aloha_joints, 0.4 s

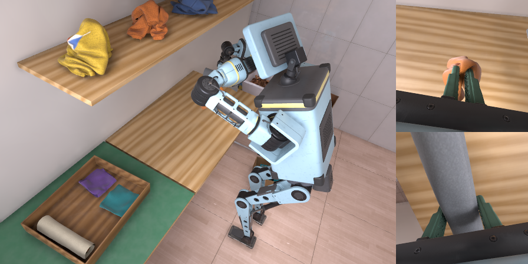R joints 112 50 -83 92 -93 93 38, 551 -311 179, 0 0 -100, -5 100 0, 50. L joints 136 13 -85 119 74 -99 96, 441 -6 336, 61 0 -80, -12 -99 -9, 11. Torso joints 399. Base. Camera -7 1126 1149, 31 -65 -69, -85 -51 10
[2.375, 0.221, -1.489, 2.082, 1.296, -1.733, 1.676, 0.10, 1.958, 0.879, -1.450, 1.599, -1.628, 1.622, 0.663, 0.45, 0.399, 0.000, 0.000, 0.000]

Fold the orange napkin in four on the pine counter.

[2.404, 0.368, -1.490, 2.185, 1.259, -1.729, 1.632, 0.06, 1.961, 0.864, -1.445, 1.650, -1.618, 1.635, 0.443, 0.40, 0.398, 0.000, 0.000, 0.000]
